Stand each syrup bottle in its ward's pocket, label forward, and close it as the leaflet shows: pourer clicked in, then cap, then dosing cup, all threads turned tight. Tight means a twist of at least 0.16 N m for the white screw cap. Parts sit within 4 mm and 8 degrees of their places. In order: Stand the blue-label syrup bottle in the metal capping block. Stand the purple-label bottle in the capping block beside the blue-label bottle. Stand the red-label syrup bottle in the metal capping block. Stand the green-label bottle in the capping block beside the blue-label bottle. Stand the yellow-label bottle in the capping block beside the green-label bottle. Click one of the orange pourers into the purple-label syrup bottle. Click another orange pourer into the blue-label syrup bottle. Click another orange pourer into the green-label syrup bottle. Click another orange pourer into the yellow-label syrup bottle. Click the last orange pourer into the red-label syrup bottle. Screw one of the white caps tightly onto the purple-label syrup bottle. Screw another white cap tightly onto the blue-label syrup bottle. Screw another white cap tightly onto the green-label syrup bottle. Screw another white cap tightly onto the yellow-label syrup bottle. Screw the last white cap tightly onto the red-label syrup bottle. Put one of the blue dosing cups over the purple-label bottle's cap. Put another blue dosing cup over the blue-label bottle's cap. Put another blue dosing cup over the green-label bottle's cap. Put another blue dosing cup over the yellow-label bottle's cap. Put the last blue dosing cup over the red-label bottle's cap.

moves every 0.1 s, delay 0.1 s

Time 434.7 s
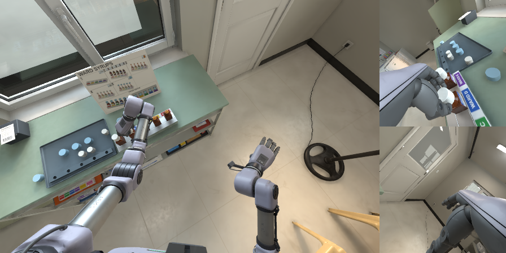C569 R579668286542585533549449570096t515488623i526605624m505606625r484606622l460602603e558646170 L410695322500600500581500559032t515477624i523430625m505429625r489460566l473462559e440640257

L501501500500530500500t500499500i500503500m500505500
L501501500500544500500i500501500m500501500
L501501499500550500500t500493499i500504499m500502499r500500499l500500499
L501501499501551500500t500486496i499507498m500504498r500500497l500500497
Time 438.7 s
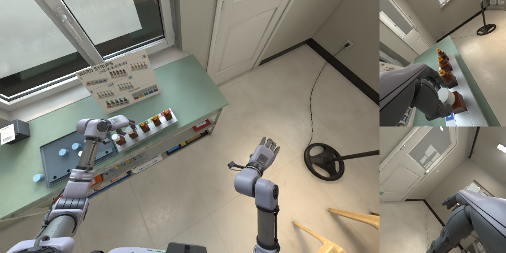C569 R579668286542585533549449570096t515488623i526605624m505606625r484606622l460602603e558646170 L410695322500600499432499427038t515480624i523427625m505427625r488459560l473461554e396639228

L502500500501445501500r500501504l500501504
L502500501501445501500r500500503
L500500502501446501500
L500500501501446501500r500500501
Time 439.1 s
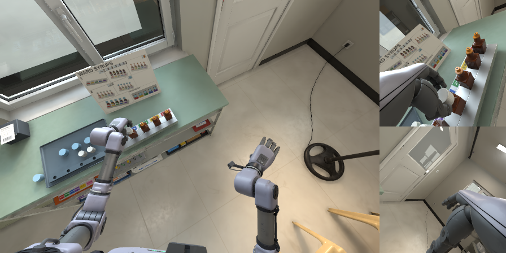C569 R579667286542585533549448570096t515488623i526605624m505606625r484606622l460602603e557646170 L410695322501600499505499400038t515480624i523427625m505427625r489460566l473462559e410647217

L501500501500444501500
L501500501500445501500
L500500502500445502500
L500500501499446502500
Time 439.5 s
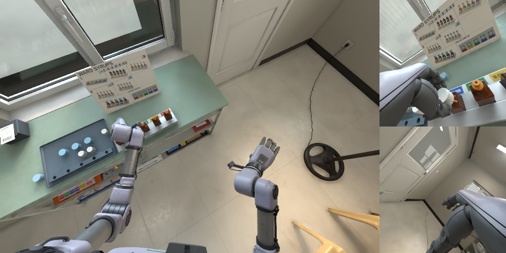C569 R579667286542585533549448570096t515488623i526605624m505606625r484606622l460602603e557646170 L410696322502600500576499435038t515480624i523427625m505427625r489460566l473462559e430651222

L500499501499446501500
L500499501499445501500
L500499501499444501500
L500499500499444501500
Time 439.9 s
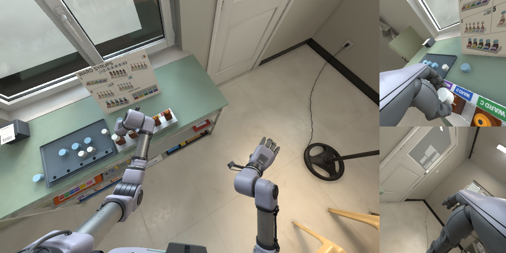C569 R579668286542585533549448570096t515488623i526605624m505606625r484606622l460602603e557646170 L410696323501600501600499507038t515480624i523427625m505427625r489460566l473462559e440648240

L499499500499448501500
L499499500498467500500
L500498500498488500500
hold
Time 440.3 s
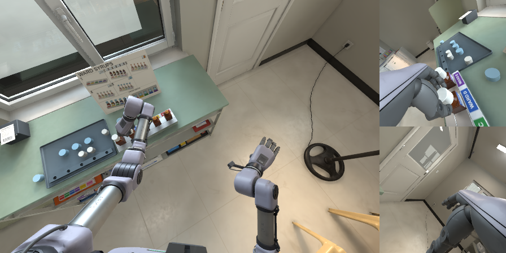C569 R579668286542585533549448570096t515488623i526605624m505606625r484606622l460602603e558646170 L410695323500600501578500562038t515480624i523427625m505427625r489460566l473462559e440640257

hold
L500500501500502500500t500498500i500502500m500502500
L500500500500505500500t500495500i500505500m500506500
L500501499500510500500t500492500i499508500m500509500
